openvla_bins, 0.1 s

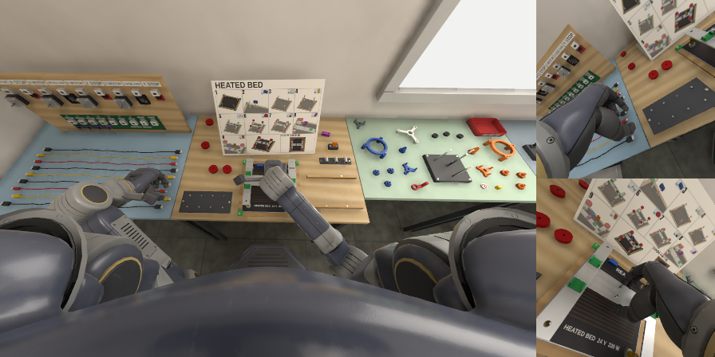R 8 5 683, 0 46 89, 1 -89 45, 38, tips 15 19 124, 23 73 125, 6 73 125, -10 43 56, -22 41 51. L -341 40 579, 0 45 89, -1 89 -45, 14, tips 15 -26 124, 15 -68 126, 7 -44 74, -10 -40 66, -22 -40 59. Base. Head 0 63. Camera 685, 0 -45 -89

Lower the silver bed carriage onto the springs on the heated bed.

128 128 129 128 127 129 63 128 128 128 128 128 128 128 128 128 128 128 128 128 128 128 128 128 128 128 128 128 38 128 128 128 128 128 128 128 128 128 128 128 128 128 128 128 128 128 128 128 128
